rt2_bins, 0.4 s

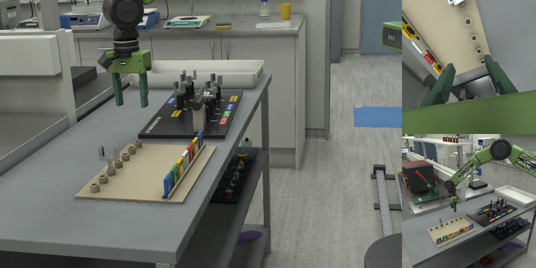R 1046 126 158, 0 0 -100, 81 -59 0, 62. Base. Camera 1199 1561 546, -21 -92 -32, -97 24 -6

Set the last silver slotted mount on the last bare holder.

0 175 183 119 128 128 150 103 128 128 128
